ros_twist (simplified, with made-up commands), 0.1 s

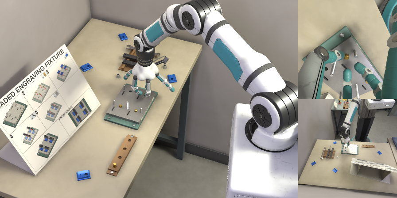R 513 -446 60, 0 0 -100, 19 98 0, 30, tips 0 -23 146, 107 -35 134, 13 18 146, -14 19 147, -103 -33 137. Base. Camera 247 917 1364, 13 -70 -70, -98 -19 1

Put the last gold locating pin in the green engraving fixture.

twist: {linear: {x: 0.018, y: 0.174, z: 0.058}, angular: {x: 0.00, y: 0.00, z: 0.00}}
gripper: {position: 0.031}
thumb: {thumb_x: 0.000, thumb_y: 0.000, thumb_z: 0.000}
index: {index_x: 0.000, index_y: 0.000, index_z: 0.000}
middle: {middle_x: 0.000, middle_y: 0.000, middle_z: 0.000}
ring: {ring_x: 0.000, ring_y: 0.000, ring_z: 0.000}
little: {little_x: -0.016, little_y: -0.006, little_z: -0.008}
cmd_vel: {linear: {x: 0.000, y: 0.000}, angular: {z: 0.00}}
